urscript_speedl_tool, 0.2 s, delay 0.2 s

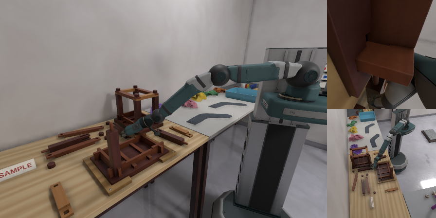R -215 444 823, -51 59 63, -77 0 -63, 27, tips 15 18 124, 15 75 125, 6 44 74. Base. Camera 1267, 0 33 94, 100 0 0

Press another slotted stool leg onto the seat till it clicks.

speedl(in_tool([0.000, 0.000, 0.000, 0.00, 0.00, 0.00]), a=5)
rq_move(184)
set_thumb([0.000, 0.001, 0.005])
set_index([0.000, 0.000, 0.000])
set_middle([0.000, 0.000, 0.000])
set_base([-0.001, 0.000, 0.00])
